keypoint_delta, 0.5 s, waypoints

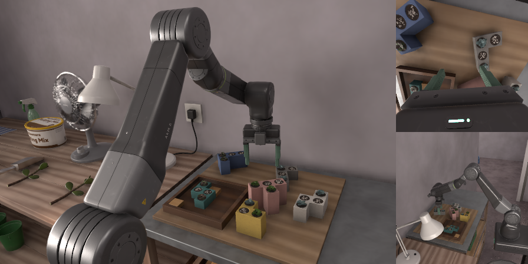R 166 466 905, 0 100 0, 96 0 -29, 85. Camera 567, -3 36 93, 100 9 0

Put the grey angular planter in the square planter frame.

R589515528499500488504499512
